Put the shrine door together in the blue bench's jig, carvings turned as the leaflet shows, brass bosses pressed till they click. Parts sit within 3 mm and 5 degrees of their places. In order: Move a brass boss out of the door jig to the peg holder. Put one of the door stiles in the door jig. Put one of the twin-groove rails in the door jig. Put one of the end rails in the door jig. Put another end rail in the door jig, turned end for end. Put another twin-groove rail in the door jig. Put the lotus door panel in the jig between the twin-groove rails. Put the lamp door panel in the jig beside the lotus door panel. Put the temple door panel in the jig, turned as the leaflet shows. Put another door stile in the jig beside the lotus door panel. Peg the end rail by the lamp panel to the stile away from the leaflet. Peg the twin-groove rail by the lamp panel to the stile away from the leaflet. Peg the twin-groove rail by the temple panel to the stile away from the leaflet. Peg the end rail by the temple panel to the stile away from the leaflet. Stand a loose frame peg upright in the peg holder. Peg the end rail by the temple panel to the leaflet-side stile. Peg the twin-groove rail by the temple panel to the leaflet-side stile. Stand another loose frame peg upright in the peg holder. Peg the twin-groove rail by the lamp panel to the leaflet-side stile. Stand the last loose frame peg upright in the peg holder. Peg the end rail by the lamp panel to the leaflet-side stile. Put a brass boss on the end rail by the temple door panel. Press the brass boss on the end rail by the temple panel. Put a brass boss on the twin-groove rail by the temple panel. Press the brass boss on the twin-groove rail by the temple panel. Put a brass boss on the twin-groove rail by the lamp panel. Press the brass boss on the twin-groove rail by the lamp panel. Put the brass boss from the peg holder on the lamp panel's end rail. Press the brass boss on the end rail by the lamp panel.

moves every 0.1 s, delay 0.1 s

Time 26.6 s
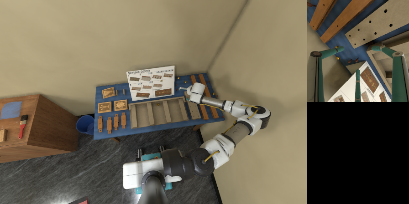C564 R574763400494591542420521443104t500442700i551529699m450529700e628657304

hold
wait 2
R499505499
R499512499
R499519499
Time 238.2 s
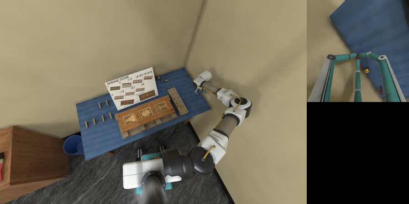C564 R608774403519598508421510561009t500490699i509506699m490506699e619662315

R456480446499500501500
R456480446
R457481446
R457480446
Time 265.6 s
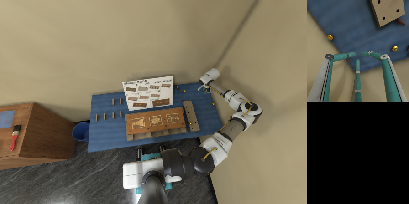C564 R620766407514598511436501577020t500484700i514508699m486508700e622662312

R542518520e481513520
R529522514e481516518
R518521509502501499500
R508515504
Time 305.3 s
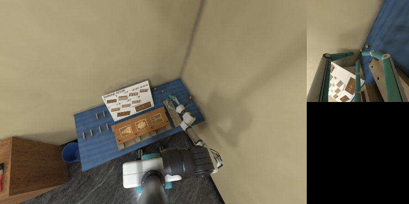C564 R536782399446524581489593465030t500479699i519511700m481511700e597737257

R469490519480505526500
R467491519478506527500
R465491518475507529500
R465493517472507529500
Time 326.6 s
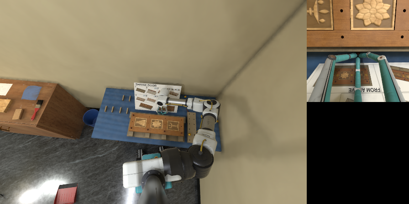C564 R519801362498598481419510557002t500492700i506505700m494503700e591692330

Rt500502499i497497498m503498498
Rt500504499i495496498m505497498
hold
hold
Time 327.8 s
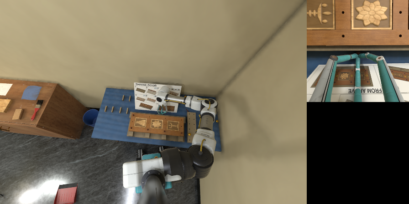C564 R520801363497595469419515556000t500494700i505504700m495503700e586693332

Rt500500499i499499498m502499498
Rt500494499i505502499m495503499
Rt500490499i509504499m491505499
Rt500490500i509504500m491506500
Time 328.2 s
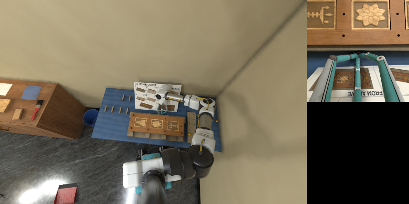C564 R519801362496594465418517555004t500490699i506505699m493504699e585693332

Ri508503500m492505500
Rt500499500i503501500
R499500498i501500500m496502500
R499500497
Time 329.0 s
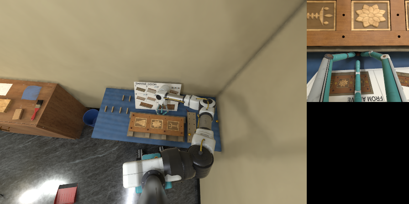C564 R519801361496593465418517555023t500483699i515509699m483510700e585694332

Rm502499500
hold
R499499499
Ri501499501
hold
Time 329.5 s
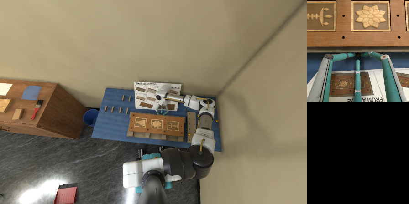C564 R519801361496593465418517555021t500483699i514509699m485509700e585694332

hold
hold
Ri501499500
Rt500504501i495496500m505497500
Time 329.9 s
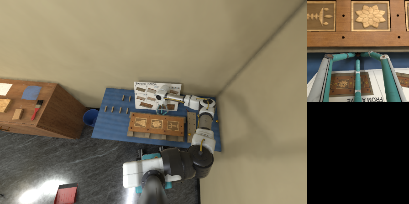C564 R519801361496593465418517555021t500483699i514509700m485509700e585694332

Ri495497500
Rt500505500i495497500m505497500
Rt500500499i499500499m505497499
Ri500499499m505497500
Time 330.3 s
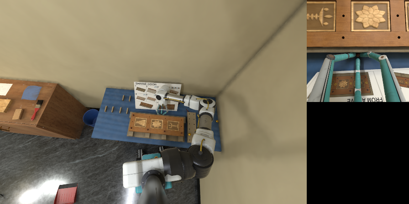C564 R519801361496593465418517555013t500486700i511507701m490506700e585694332

Rm505497500
Rm504498500
Rt500502500i497497499m502499499
Ri496498499
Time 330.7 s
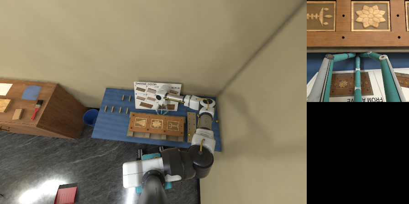C564 R519801361496593465418517555010t500485699i512507700m495503700e585694332

Rt500502499
hold
Ri498498499
hold
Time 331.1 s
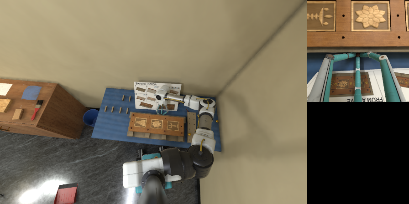C564 R519801361496593465418517555009t500485699i511507700m495503699e585694332

hold
R499493500e500494503
R500487501
R500481502
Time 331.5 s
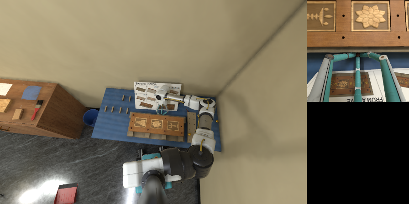C564 R519800361496593465418518555009t500485699i511507700m495503699e585692333

R500479502
R499476501
R499472501
R499469500
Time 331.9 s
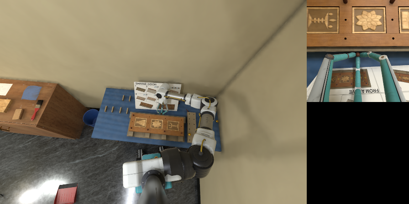C564 R519793362496594465418517555009t500485699i511507700m495503699e587689333

R499467499
R499468499
R499472499
R499481499499500499500
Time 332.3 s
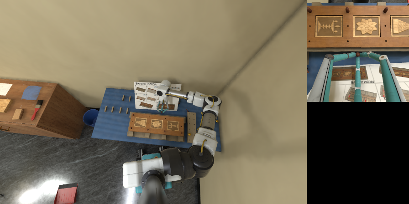C564 R519783362496594465418517555009t500485699i511507700m495503699e590684333

hold
hold
hold
hold
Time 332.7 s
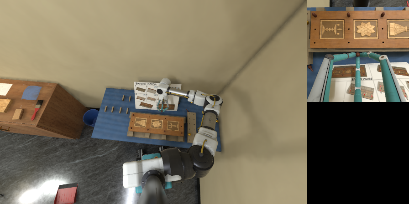C564 R519780362497593464419518555009t500485699i511507700m495503699e590683334

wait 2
R489498495501500501500
R478497491502500501500
R461496485503500501500e486501507
R448495482503500502500
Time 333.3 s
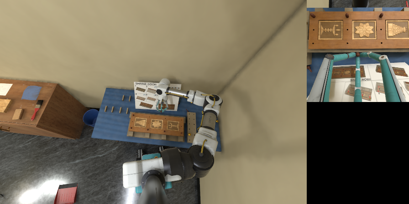C564 R515779361496594465418517555009t500485699i511507700m495503699e588684335

R441496480504500502500
R443498479504500502500
R454502481503500502500
R468505485
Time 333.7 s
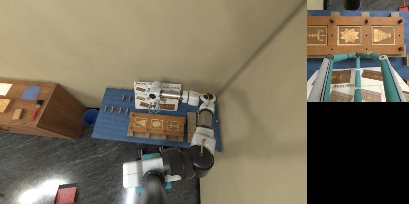C564 R496778355494595469418513556009t500485699i511507700m495503699e579686338

R482505491
hold
hold
hold
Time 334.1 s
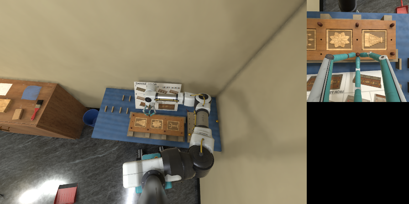C564 R490780352493595470418512556009t500485699i511507700m495503699e577688338

hold
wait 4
R499504499
R499508499
R499510499
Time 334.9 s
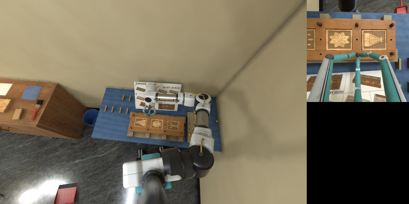C564 R490780352493595470418512556009t500485699i511507700m495503699e577688338

R499508499
R500507499
R500507499
R499505499501500500500
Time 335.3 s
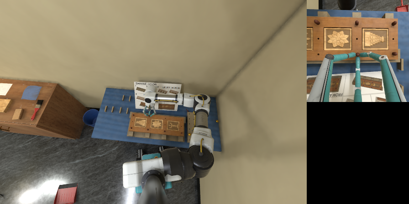C564 R491784352493595470418512556009t500485699i511507700m495503699e576690337

hold
hold
hold
R499502498
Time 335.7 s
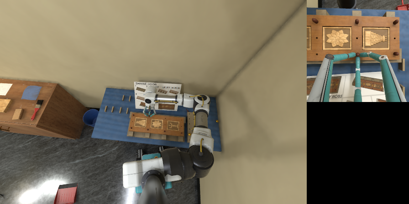C564 R490785352493595471418511556009t500485699i511507700m495503699e576691337

R499506499
R499509499
R499508499e497501500
R499505499
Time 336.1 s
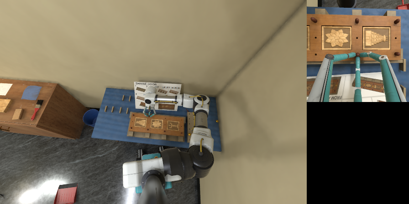C564 R490787352493595470418511556009t500485699i511507700m495503699e575692337

R500502499
hold
hold
hold
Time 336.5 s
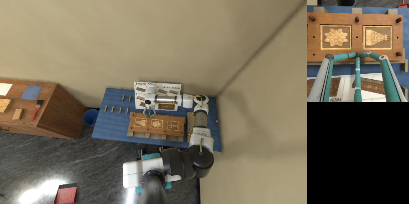C564 R490789352493595471418511556009t500485699i511507700m495503699e575692337

Rm501499500
Rt500501500i499499500m500499500
Rt500499500i501500500m499500500
Rt500498500i501501500m499501500
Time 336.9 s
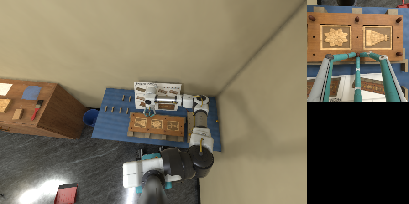C564 R491789352493595471418511556009t500485699i511507700m495502699e575692337

Rt500498500i502501500m498502500
Rt500498500i502501500m498502500
Rt500499500i502501500
Rt500501500m498501500
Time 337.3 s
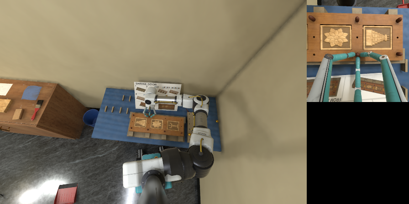C564 R491789352493595471418511556015t500482699i514509700m493504699e575692337

R499498498501500499500t500503500
R499494496505500498500
R498489493510500497500
R498484491516500496500t500499500m496502500
R498481489519500496500m494503500
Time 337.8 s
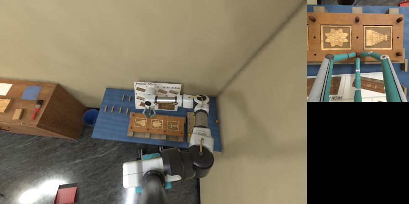C564 R491787351495597477418509557014t500485699i514509700m492505699e577690337

R498481490518500496500
R498484491515500497500
R497490494510500498500m499501500
R498495496
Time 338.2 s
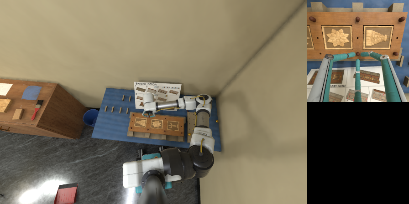C564 R490782350499600497418501558019t500484699i514509700m486508699e579689337

hold
Rt500502500i497497499m502499500
Rt500504500i495496499m504498500
Rt500504500i496497500
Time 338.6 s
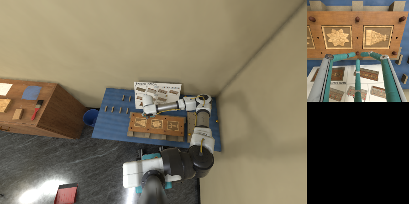C564 R490781350500600500418500558017t500485699i512507699m487508699e579689337

Rt500504500i496498500m504498500
Rt500504500i496498500m504498500
Rt500504500i496498500m504498500
Rt500504500i496498500m504498500
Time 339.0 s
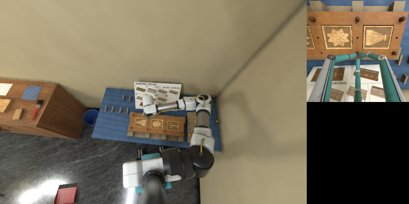C564 R490781350500600500418500558005t500491699i507504699m492505699e579689337

Rt500504500i496498500m504498500
Rt500504500m504498500
R499504499t500503499i495497498m504497498
R500508499t500507497i490494496m509494496
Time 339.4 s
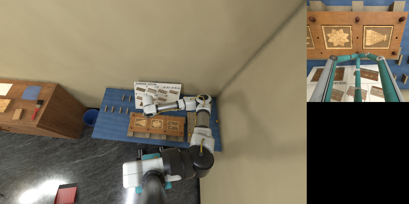C564 R490781350500600500418500558000t500494700i505503700m494504700e579689337

R500511499t500505498i493496497m506496497
R499511499
R499510498
R499509499
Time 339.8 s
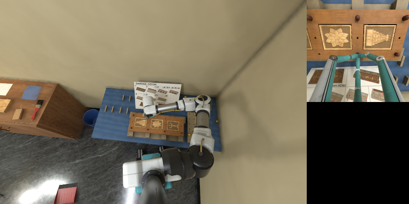C564 R490785350500600500418500558000t500494699i504503700m495503699e578691336

R500506499
Rt500507498i490494496m510494497
hold
hold
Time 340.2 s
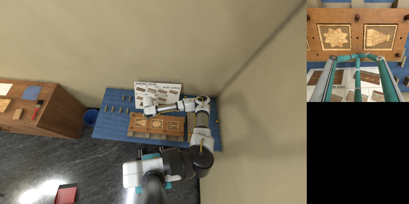C564 R490786350500600500418499558000t500494699i505503700m495503700e578692337

R501494499t500505498i492495497m508496497
R506487500t500498499i500500498m500500498e508490502
R521487504500499499500t500489500i509505499m491505499e521486498
R539491508500498499500t500487500i512507500m488507500e535484492
R554498511500496500500t500490501e546485484
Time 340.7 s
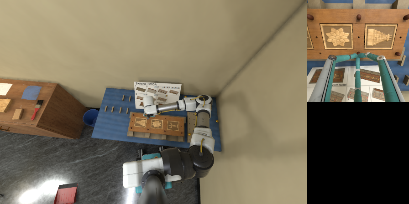C564 R495783351500600500418500557010t500487699i509505699m490505699e584688336

R561501513500496500500
R563501514500496500500
R564501514500496500500
R563501514500496500500
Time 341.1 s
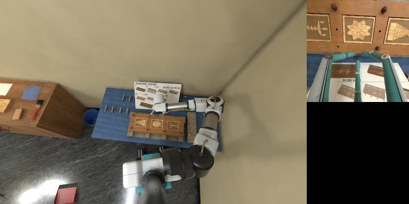C564 R512784355500600500416500554026t500480700i517509699m483510699e596684330

R563502514500496500500e540483474
R563502514500496499500
R564502514500496499500
R564502514500496499500
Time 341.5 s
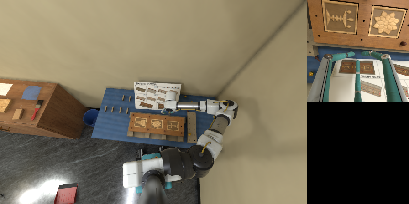C564 R534784361500600500413500550026t500480700i517509699m483510699e610679322

R564501514500496500500
R564501514500496500500
R564502514501496500500
R563504514501496499500e519488479
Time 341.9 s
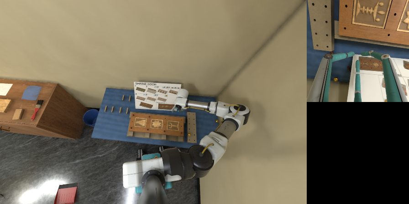C564 R558786367500600500411500545026t500480700i517509699m483510699e622674311

R561507513501495499500
R553513512500496499500
R542520509500496500500
R527523505
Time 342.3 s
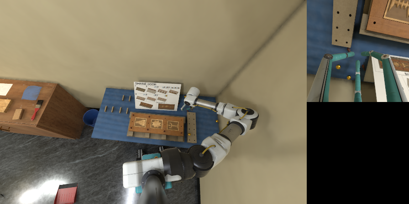C564 R578789372500600500409500540026t500480700i517509699m483510699e625672306

R515522503
R506515500
hold
R500501499
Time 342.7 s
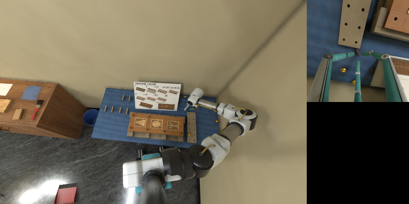C564 R584796373499600500408500539026t500480700i517509699m483510699e624674306

hold
hold
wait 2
R498506499500499499500
R498514499
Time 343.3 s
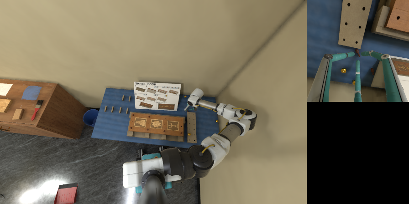C564 R584797373500600500408500539026t500480700i517509699m483510699e624674307

R499520500
R499520500
R499517499
R499514498
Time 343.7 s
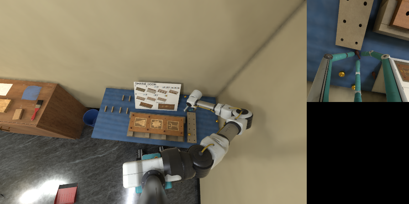C564 R584804373500600500408500538026t500480700i517509699m483510699e622678308

R499509499
hold
hold
Rt500503500i498499500m502499500
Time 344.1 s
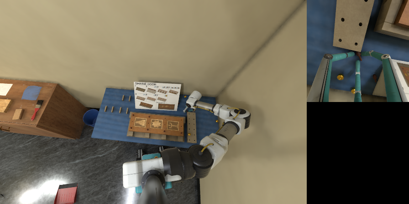C564 R584806374500600500408500538026t500481700i517509699m483510699e621679309

Rt500505500i496498500m504498500
Rt500506500
Rt500505500i496498500m504498500
Rt500506500i496498500m504498500
